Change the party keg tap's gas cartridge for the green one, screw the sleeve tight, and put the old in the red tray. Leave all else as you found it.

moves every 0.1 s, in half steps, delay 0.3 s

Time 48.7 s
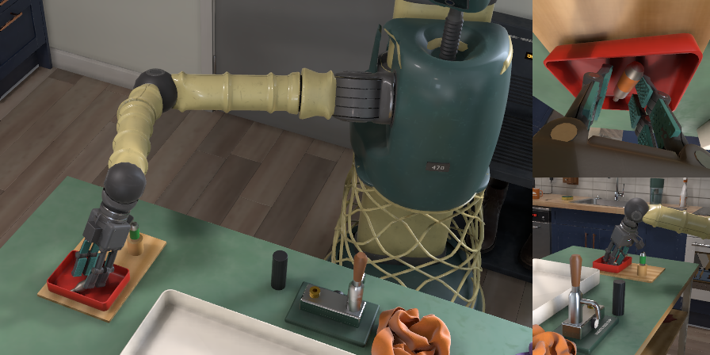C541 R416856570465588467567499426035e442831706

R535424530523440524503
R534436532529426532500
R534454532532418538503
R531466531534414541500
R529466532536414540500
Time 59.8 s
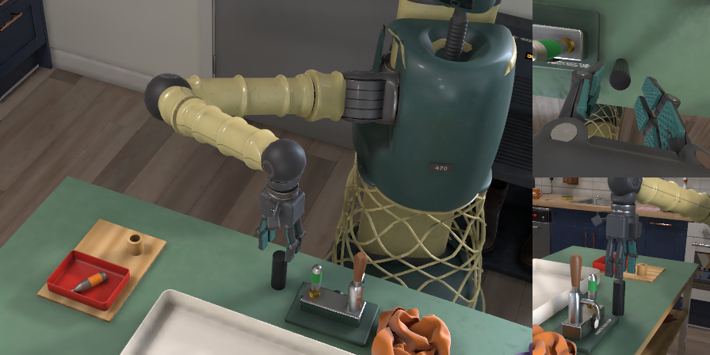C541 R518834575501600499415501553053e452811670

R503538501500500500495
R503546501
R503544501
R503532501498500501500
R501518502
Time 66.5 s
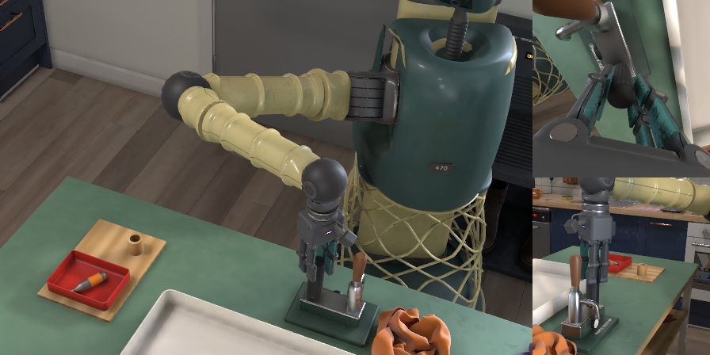C541 R537832558500600498413499451030e464796652

R501504502502576499500
R501504502502594499500
R501502502502602499500
R499502503502604499500e502492504
R499502503502604499500
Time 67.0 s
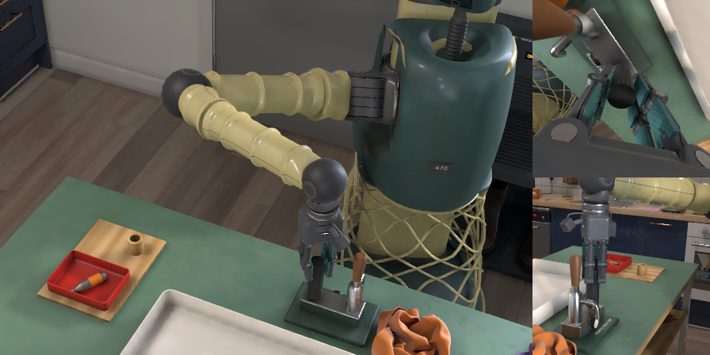C541 R537832558500600498401500484030e465795652

R499502503502604499500
R499502503502604499500
R499502503502604499500
R497502504501602497500
R497502504500604500500e501490506
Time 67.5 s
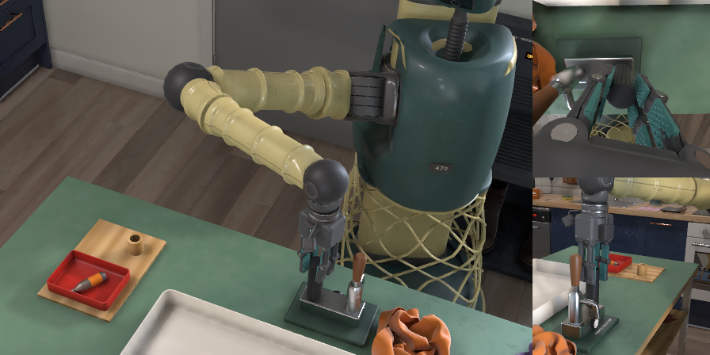C541 R538832558500600499431501572030e466791653

R498502505500604500500
R498502505500604500500
R498502505500604500500
R498502505500604500500
R498502505502604499500
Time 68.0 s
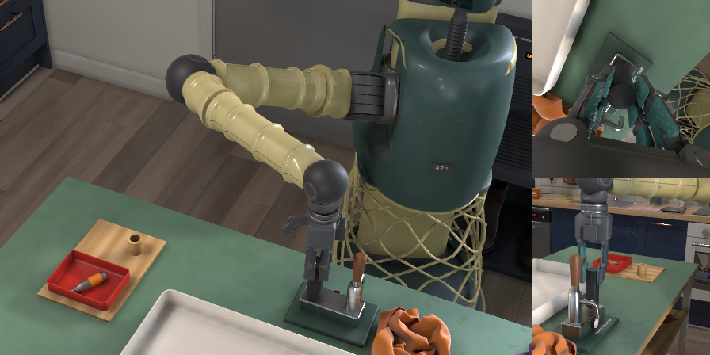C541 R538832557500600499521501598029e467786655

R498502505502604499500
R498502505502604499500e504484507
R498502505502604499500
R499502507502604499500
R499502507502604499500
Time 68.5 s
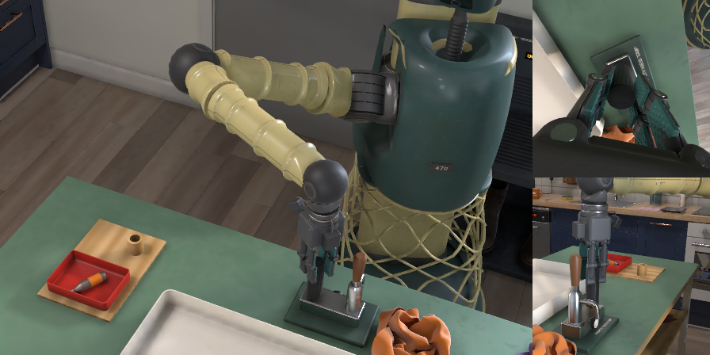C541 R537832557500600498593501537029e469780657

R499502507502602499500
R501502506501602497500
R501502506501606497500e509480509
R501502506501608497500
R501502506501608497500
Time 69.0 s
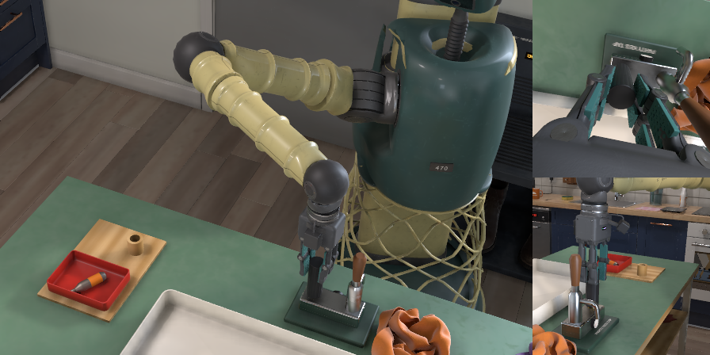C541 R537832557499600499583500444029e472773659

R500502504501608497500
R500502504499608498500
R500502504500610500500e519468511
R500502504500600500500
R500502504500580500500
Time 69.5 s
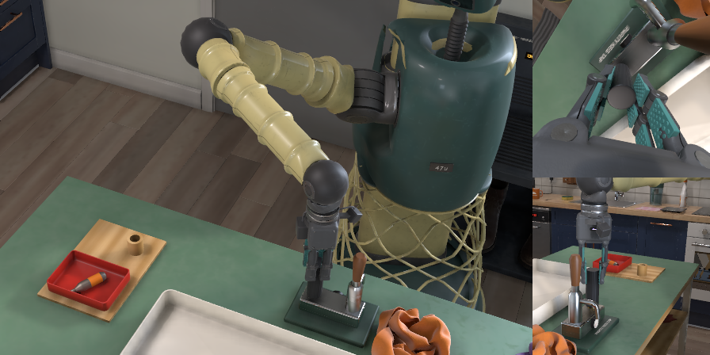C541 R537832557500600499497499400029e476765661

R500502504500552500500
R500502504500524500500
hold
hold
R500502504500502500519
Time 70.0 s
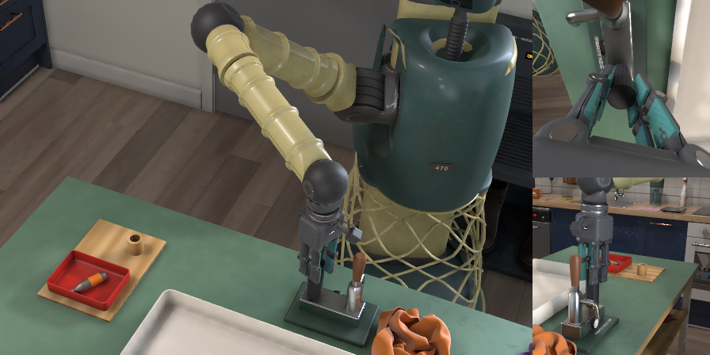C541 R537832558500600499427499432029e481757663

hold
hold
hold
R502498499500496500500
R502500499500474500500
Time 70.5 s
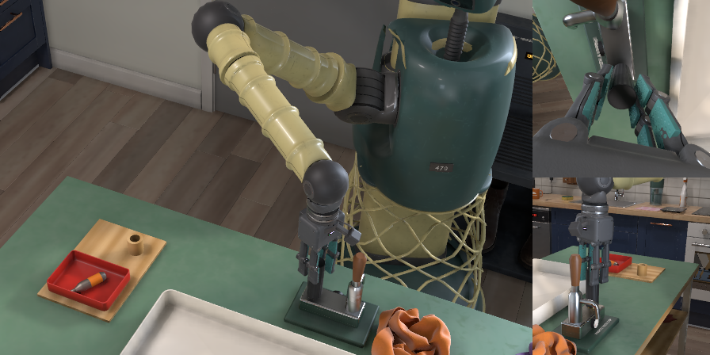C541 R537833558499600499425499434043e482757663

R500500500500446500500
R500500500500420500500
R500498500500402500500
R503500501500396500500
R501500502500394500500e477540489
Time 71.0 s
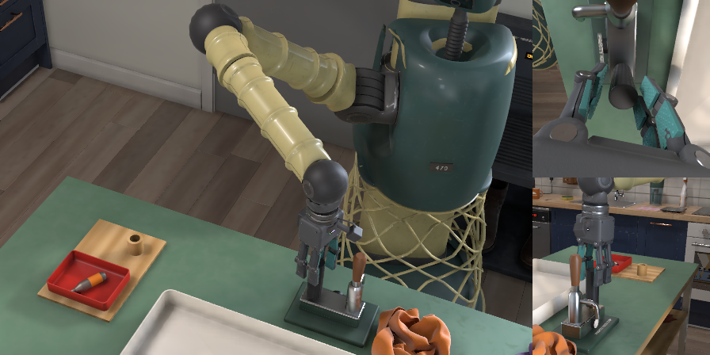C541 R537833558500600499440499420048e480759663

R500500500500394500500
R500498500498394501500
R503498501498396501500
R503500501501398502500
R502500499501398502500e488532488
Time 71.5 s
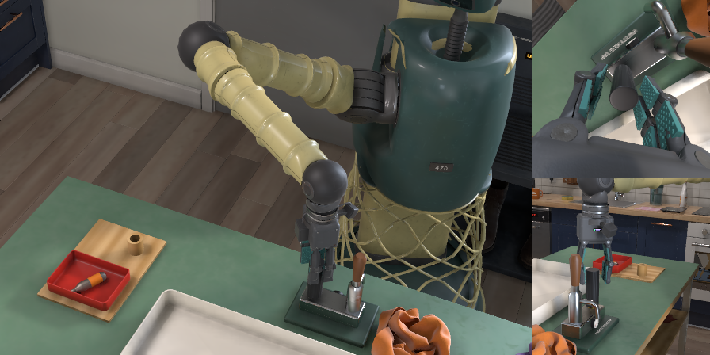C541 R537833558500600499534499406048e474769660

R500500500500400500500
R500500500500400500500
R503498501500398500500
R503498501500400500500
R500500500500400500500
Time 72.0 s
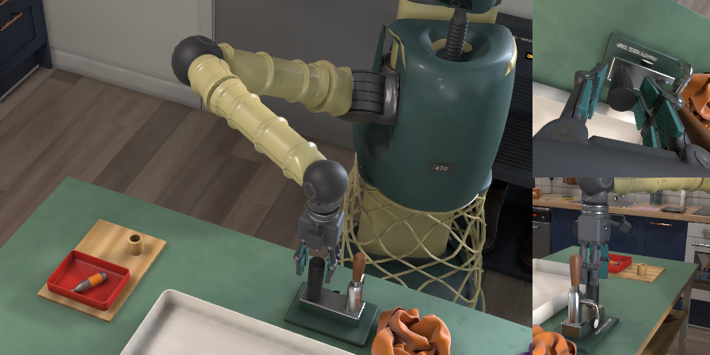C541 R537833558500600499597500476048e470777658

R500500500500398500500
R502500499500400500500
R503498501498400501500
R501498502498400501500e492524493
R500500500500398500500
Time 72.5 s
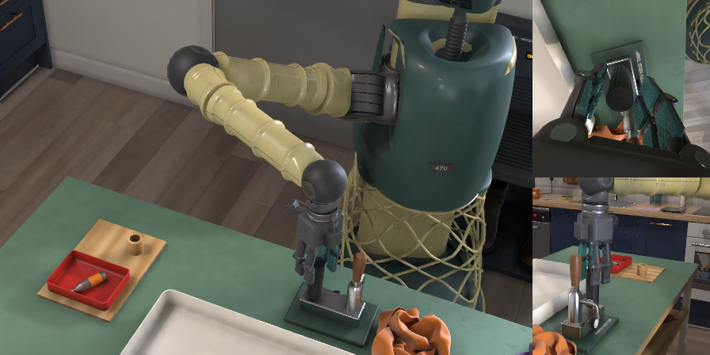C541 R537832558500600499574501567048e468783656

R502502499501398502500
R503500501501400502500
R503498501500400500500
R500498500500406500500
R500498500500426500500
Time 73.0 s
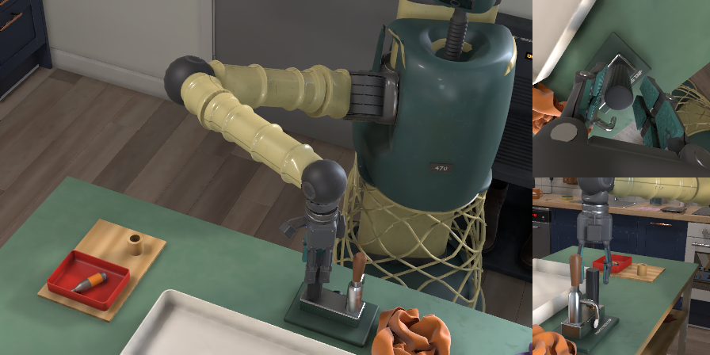C541 R537832558500600499486501599048e466788655

R503500501500450500460
R503498501500476500460
R500498500500494500460
R498500501501500502490
R499500503500510500490
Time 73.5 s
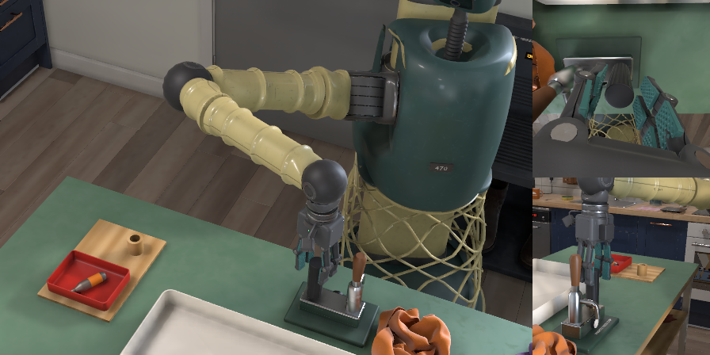C541 R537832558500600499422501562047e465791654

R500500500500536500490e498502501
R500500500500564500500
R498500501500586500500
R499500503500598500500
R499502503500604500500
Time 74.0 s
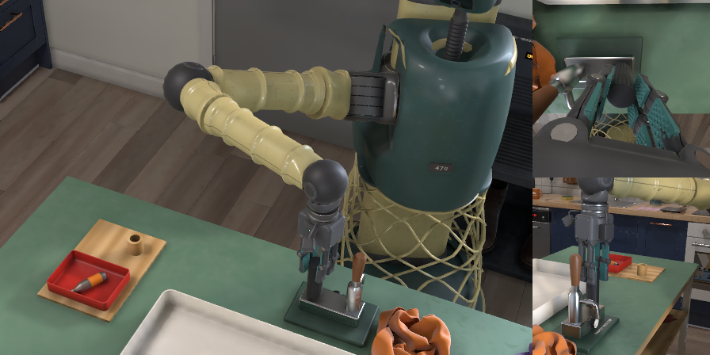C541 R538832558500600499427501569030e465791653

R499502503500606500500
R497502504500606500500
R497502504500606500500e502488508
R497502504502606499500
R498502505502604499500
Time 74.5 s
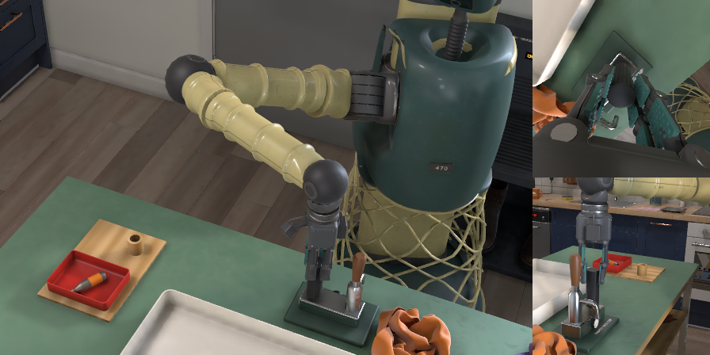C541 R538832558500600499509501600030e467786655

R498502505502604499500
R498502505502606499500
R499502507502606499500
R499502507502604499500e507482505
R499502507504604498500
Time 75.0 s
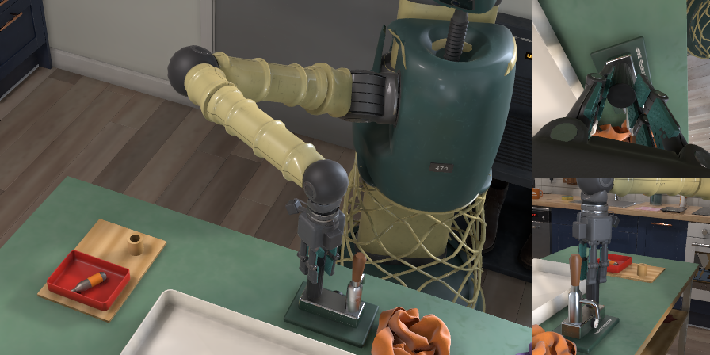C541 R537832557500600498588501547030e468781657

R501502506504604498500
R502502508504606498500
R502504508502606499500
R502504508502604499500e511476508
R503504505501604497500e511478508
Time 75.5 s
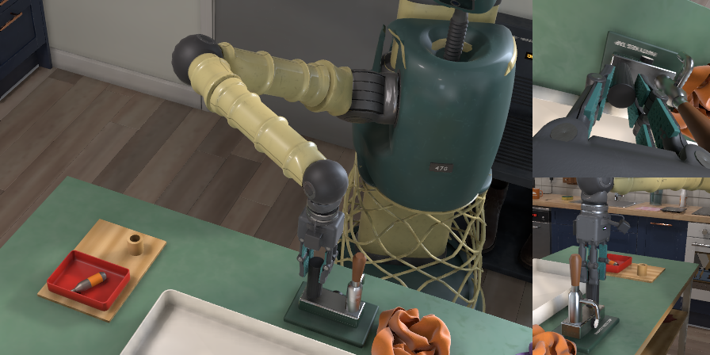C541 R537832557499600498587499451030e471775659

R503504505501606497500
R503504505501606497500
R503504505502604499500
R503504505502600499500e520470508
R504504503502584499500
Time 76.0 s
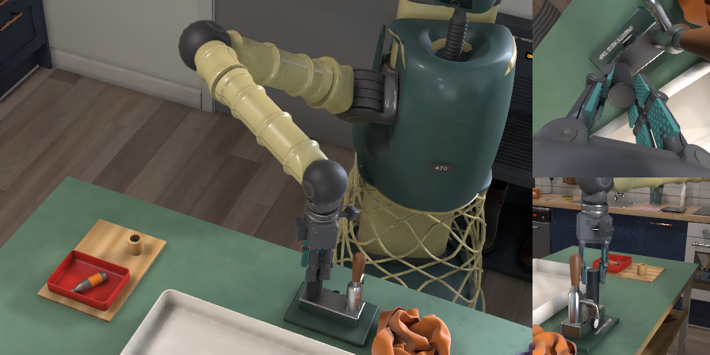C541 R537832558499600499506499400030e475767661

R504504503502562499500
R504504503502532499500
R504504503502510499500
hold
hold
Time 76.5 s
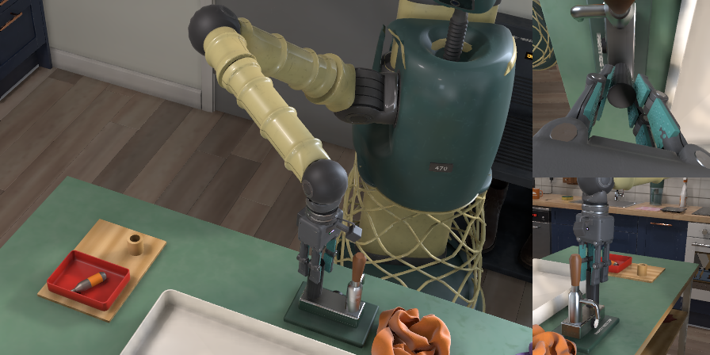C541 R537833558500600498431499428030e480759663

R503504501502500499518
hold
hold
R501500502
R501498502500492500500
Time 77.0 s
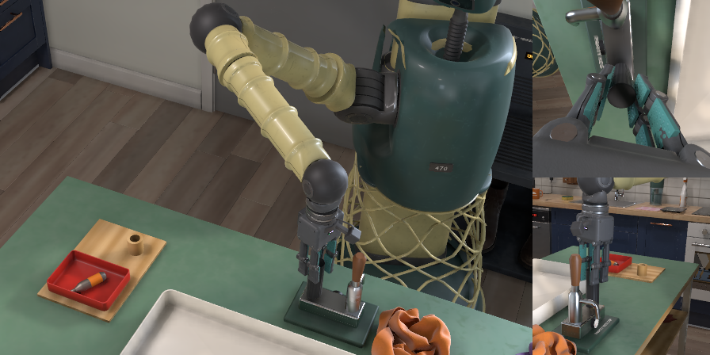C541 R537833558500600499428499430034e481758663

R501498502500468500500
R502500499500442500500
R500500500500416500500
R500500500500400500500
R500500500500396500500e475540490
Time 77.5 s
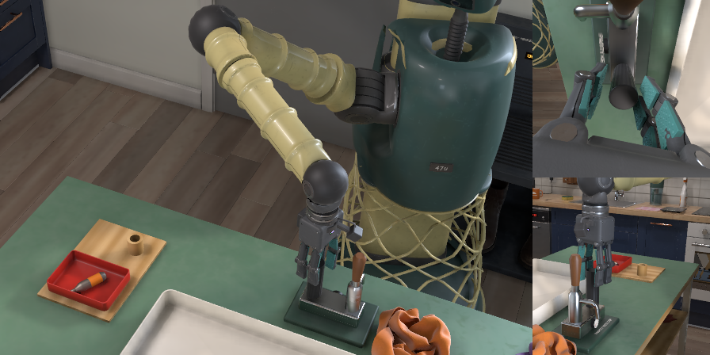C541 R537833558500600499441499419048e480759663

R502500499498394501500
R502500499498394501500
R501498502500396500500
R501498502501398502500
R502500499500398500500
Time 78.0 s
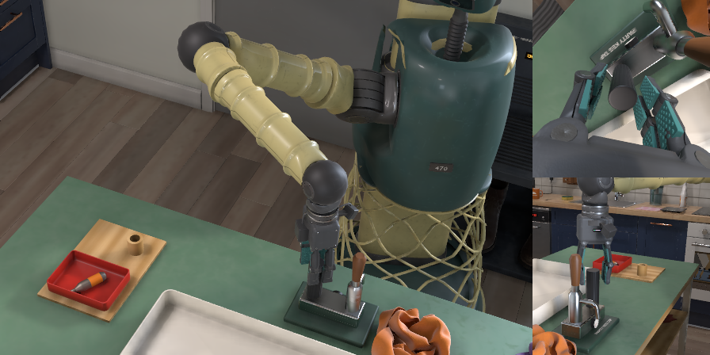C541 R537833558500600499533499406048e474769660

R502500499500398500500e487530491
R500500500500400500500
R501500502500400500500
R503498501500400500500
R503500501498398501500
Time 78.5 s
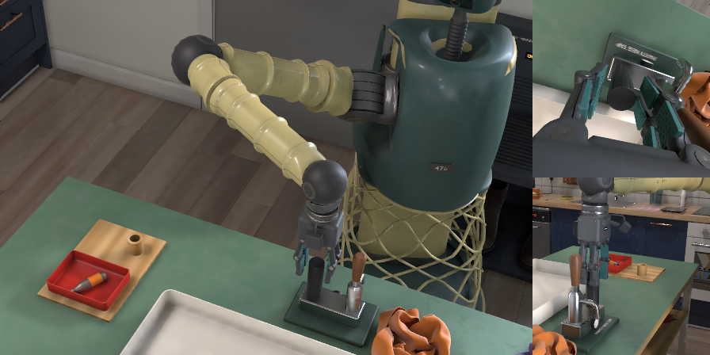C541 R537833558500600499597500475048e470776658

R500500500498398501500e491526491
R500500500500400500500
R502498499500400500500
R501498502501400502500
R501498502501400502500
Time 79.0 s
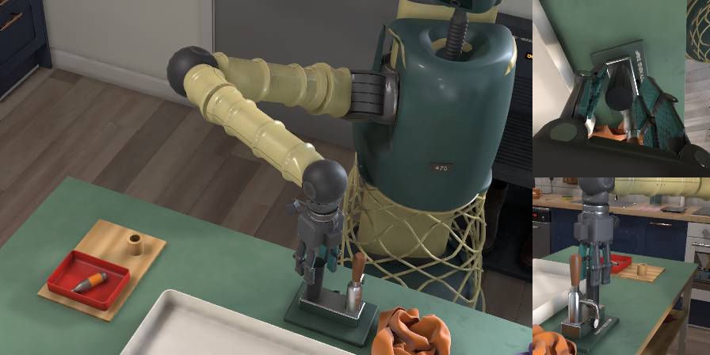C541 R537833558500600499575501566048e468783656

R502500499500398500500
R502500499500398500500
R501500502500400500500e496522491
R503500501500400500500
R502500499498410501500
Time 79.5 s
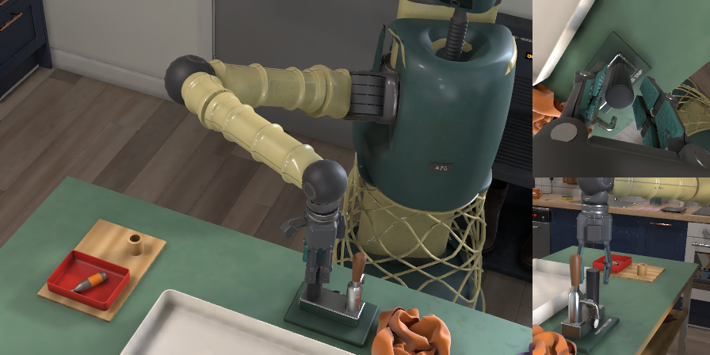C541 R537832558500600499488501599048e466787655

R500498500498432501500
R501498502500456500460
R501500502500480500460
R502500499500494500460
R502498499500500500463
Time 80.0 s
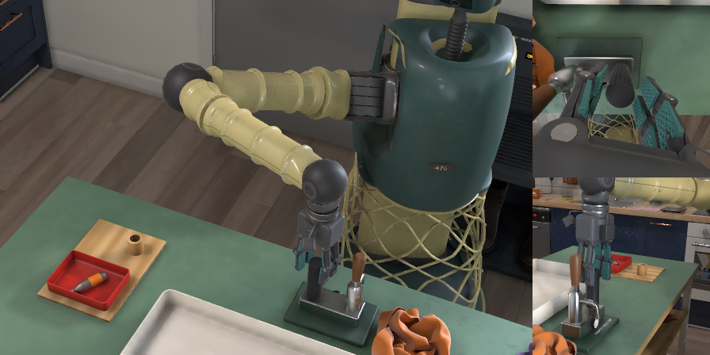C541 R537832558500600499420501561048e465792654

hold
hold
R501500502501514502500
R501500502501542502500
R500500500502568499500
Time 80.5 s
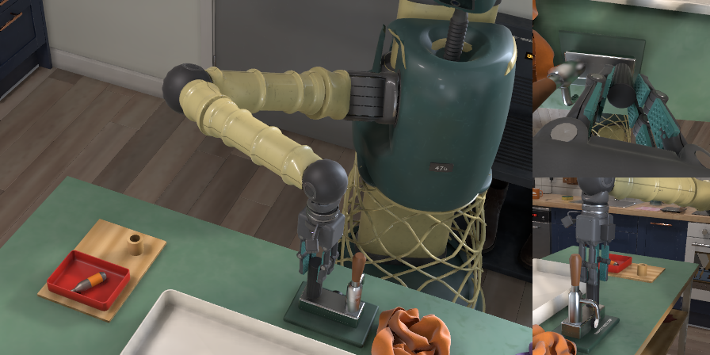C541 R537832558500600499417501556030e465792653

R499500503502588499500e504490503
R499500503502600499500
R499500503502604499500
R499500503503606501500
R499500503503606501500e504484504
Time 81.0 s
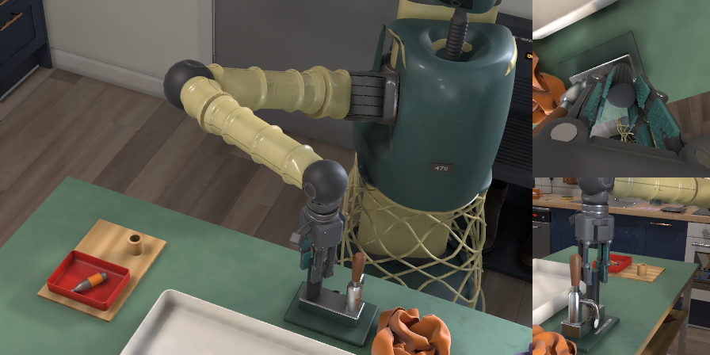C541 R538832558500600499461501592030e466790654

R500502504502604499500
R500502504502604499500
R500502504502606499500
R500502504502606499500
R501502506504604498500
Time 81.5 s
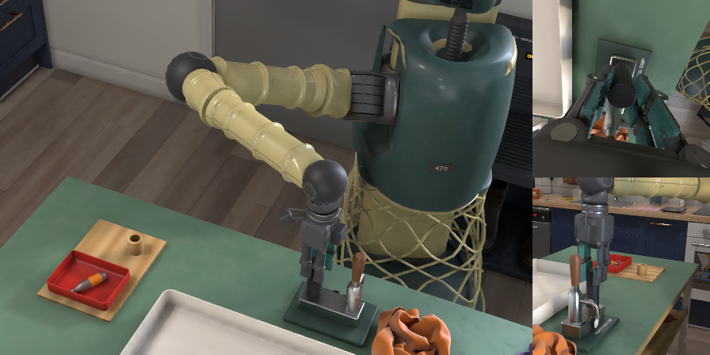C541 R537833557500600498555502583030e467785656

R501502506504604498500e506484504
R501502506504604498500
R501502506503606496500
R501502506503606496500
R503502505501604497500
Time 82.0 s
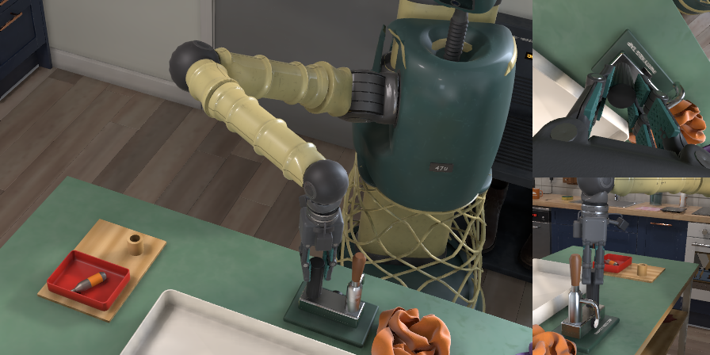C541 R537833557499600498600501500030e469779657

R503502505501604497500e510478506
R503502505501604497500
R503502505501606497500
R504502504501606497500
R504504504501604497500
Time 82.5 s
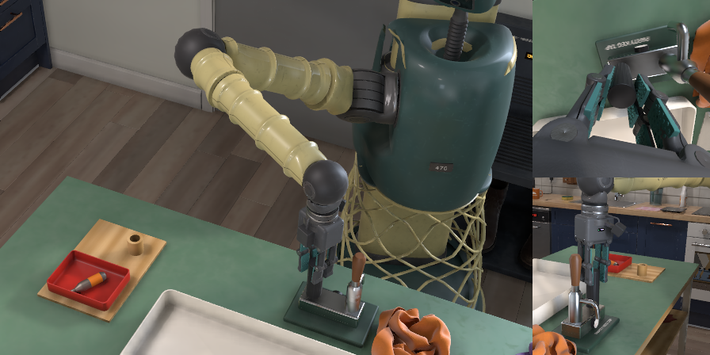C541 R537833558499600498554499416030e472772659

R504504503501604497500e516472510
R504504503500596500500
R504504503500580500500
R504504503500558500500
R503504501500528500500
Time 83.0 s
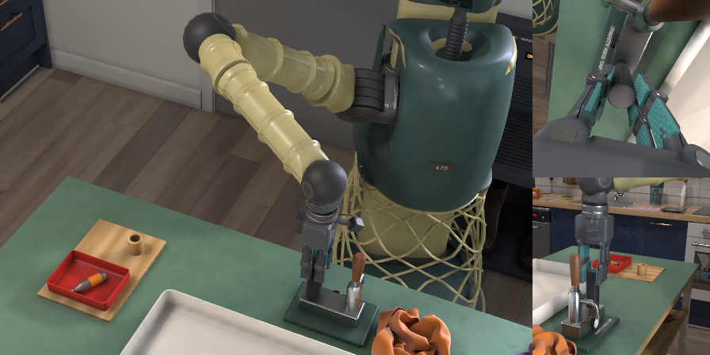C541 R537833558500600499460499408030e477764662

hold
hold
R503504501500500500518
hold
hold
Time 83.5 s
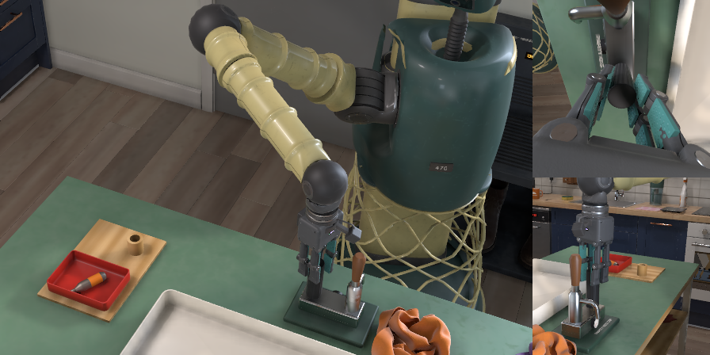C541 R537833558500600499432499427030e480759663

hold
R501496502500498500500
R501498502500476500500e489516496
R502500499500448500500
R500500500500422500500
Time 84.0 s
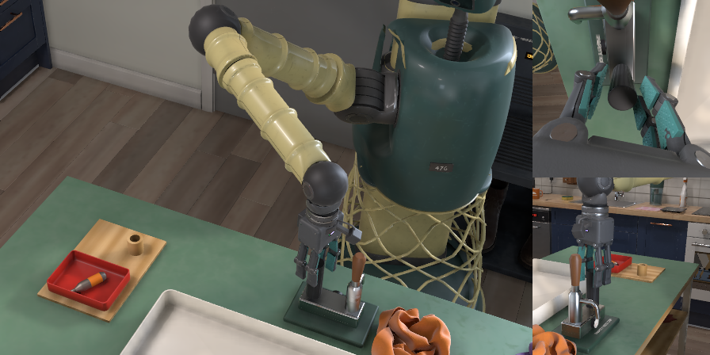C541 R537833558500600499432499427048e480759663

R502498499500404500500
R503498501500398500500
R500502500500394500500
R500500500500394500500
R501500502500394500500e482536491
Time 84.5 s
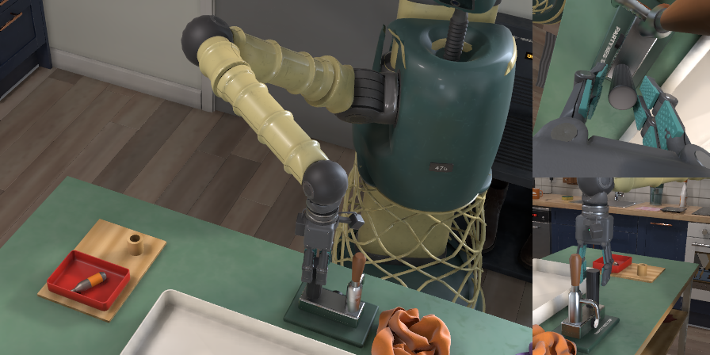C541 R537833558500600499491499400048e476765661

R503498501498396501500
R502500499498398501500
R500500500500400500500
R502500499500400500500
R501500502501400502500
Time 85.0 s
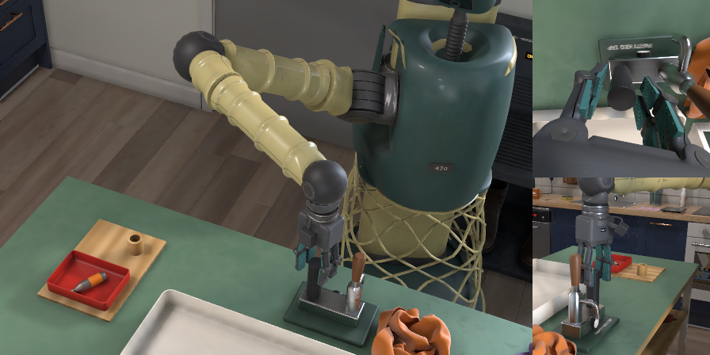C541 R537833558500600499579499439048e471774659

R501498502501400502500e489526492
R502498499500400500500
R502500499500400500500
R503500501500400500500
R501498502500398500500
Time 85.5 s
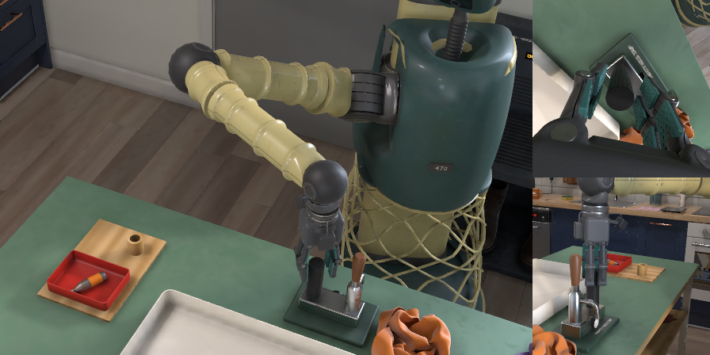C541 R537833558500600499595501531048e469781657

R500500500500398500500
R500500500500400500500
R502500499500402500500
R503498501498400501500e494522492
R501498502498400501500
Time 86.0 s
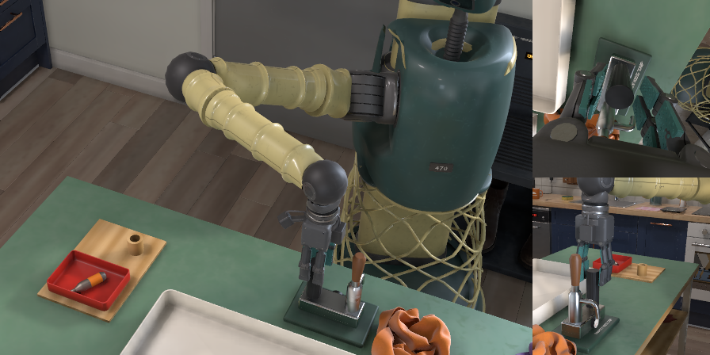C541 R537833558500600499528501596048e467786655

R500500500500400500500
R502500499501404502500
R502500499501424502500
R503498501500448500460
R501500502500474500460
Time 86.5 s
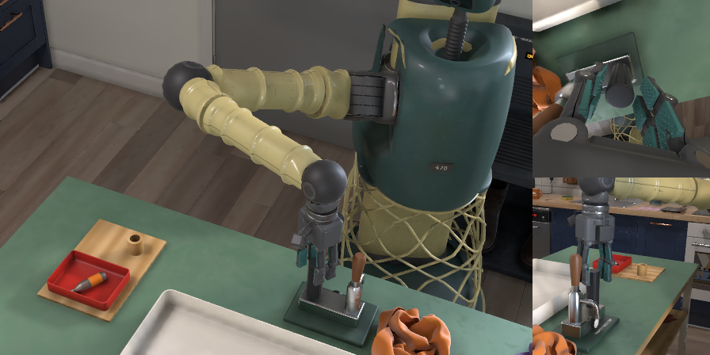C541 R537833558500600499437501578048e465791654

R500500500500494500460
R500500500500500500469
R501500502500508500500
R501500502500532500500
R501500502500560500500
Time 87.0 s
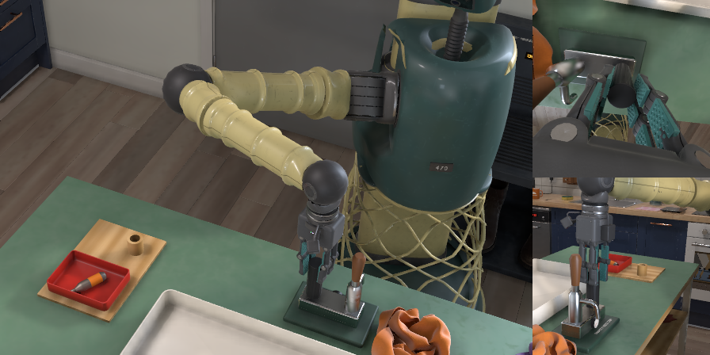C541 R537833558500600499415501553029e465792653

R501500502500584500500e504490503
R501500502502598499500
R501500502502604499500
R501500502500604500500
R499500503500604500500e503488505
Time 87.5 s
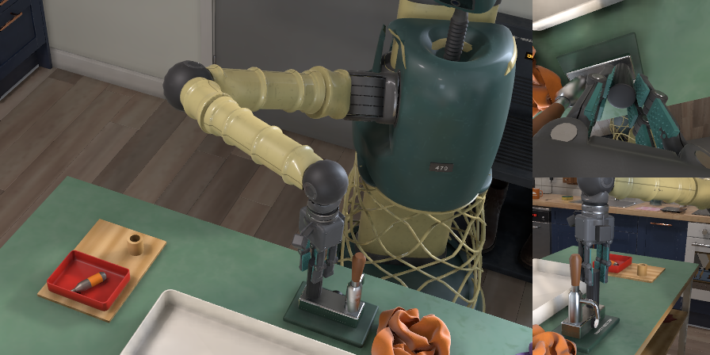C541 R537833558500600499452501588029e465791654

R499500503500604500500
R500502504502606499500
R500502504502604499500
R500502504502604499500
R500502504502604499500
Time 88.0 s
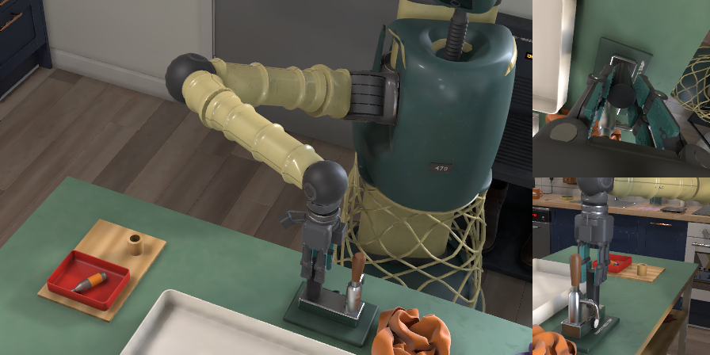C541 R537833558500600499547501588029e467786655

R500502504502606499500e505484506
R503502505501606497500
R503502505501604497500
R503502505501604497500
R503502505501604497500
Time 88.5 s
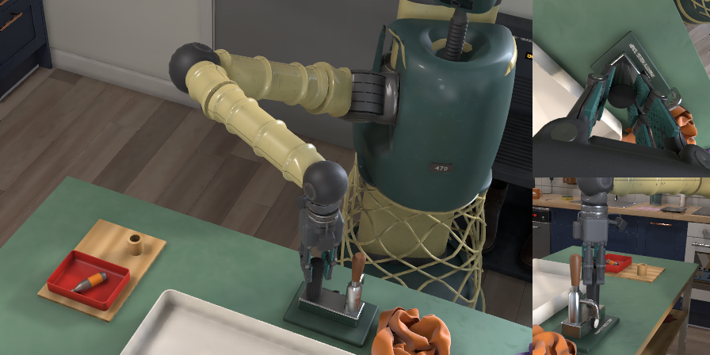C541 R537833557499600499600501509029e469780657

R503502505501604497500e506480508
R503502505501604497500
R503502505499604498500
R503502505499604498500
R504504503499606498500e513474509
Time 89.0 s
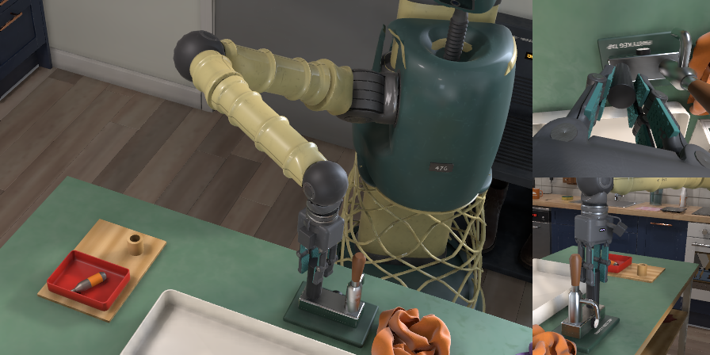C541 R537833558499600499563500422029e472773659

R504504503499606498500
R504504503499600498500
R504504503500584500500
R504504503500564500500
R504504503500536500500
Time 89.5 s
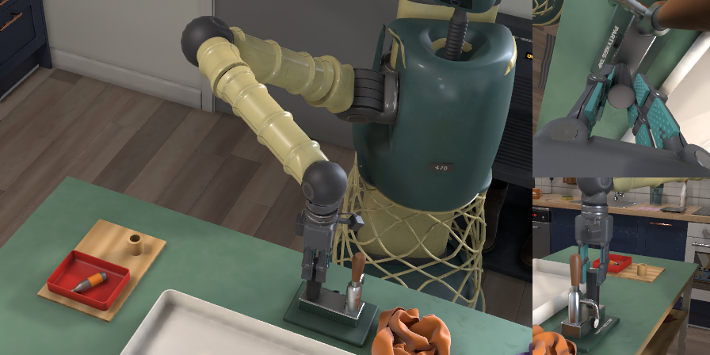C541 R537833558500600499469499405029e476765661

hold
hold
R504504503500502500519
hold
R501502502
